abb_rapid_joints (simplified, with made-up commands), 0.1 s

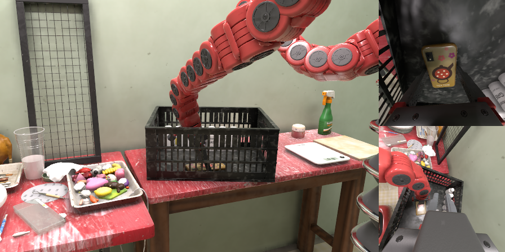R joints -3 18 -19 24 -6 -39 -58, 669 141 376, 37 51 -77, 93 -24 29, 18. L joints 31 21 -14 0 7 -23 -100, 632 143 18, -1 -33 -94, 100 -4 0, 72. Torso joints 738. Camera -387 586 484, 90 -34 -27, -35 -94 1
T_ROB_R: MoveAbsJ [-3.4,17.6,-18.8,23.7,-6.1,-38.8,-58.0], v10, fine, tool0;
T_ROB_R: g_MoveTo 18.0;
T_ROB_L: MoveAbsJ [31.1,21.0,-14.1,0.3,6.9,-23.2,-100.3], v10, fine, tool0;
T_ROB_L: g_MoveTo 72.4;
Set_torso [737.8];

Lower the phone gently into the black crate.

T_ROB_L: MoveAbsJ [30.5,20.9,-13.7,0.5,7.1,-23.4,-100.4], v30, fine, tool0;
T_ROB_L: g_MoveTo 80.0;
